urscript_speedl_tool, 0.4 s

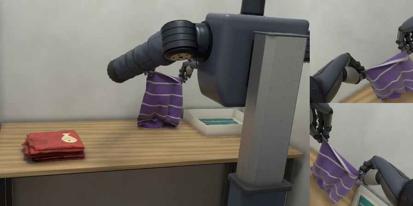R 170 337 1881, -27 92 29, -46 -39 80, 0, tips 16 46 123, 21 59 125, 4 56 125, -12 54 122, -28 56 110. L 3 309 1822, 0 89 45, 21 44 -87, 0, tips 16 -37 125, 22 -50 126, 4 -49 126, -12 -47 122, -28 -49 109. Base. Camera 610, 2 24 97, 100 -7 0

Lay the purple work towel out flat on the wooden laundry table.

speedl(in_tool([0.033, -0.104, 0.039, 0.07, 0.00, 0.01]), a=5) # right
rq_move(255) # right
set_thumb([0.000, 0.000, 0.000]) # right
set_index([0.000, 0.000, 0.000]) # right
set_middle([0.000, 0.000, 0.000]) # right
set_ring([0.000, 0.000, 0.000]) # right
set_little([0.000, 0.000, 0.000]) # right
speedl(in_tool([-0.014, 0.118, 0.026, 0.00, 0.00, 0.00]), a=5) # left
rq_move(255) # left
set_thumb([0.000, 0.000, 0.000]) # left
set_index([0.000, 0.000, 0.000]) # left
set_middle([0.000, 0.000, 0.000]) # left
set_ring([0.000, 0.000, 0.000]) # left
set_little([0.000, 0.000, 0.000]) # left
set_base([0.000, 0.000, 0.000])
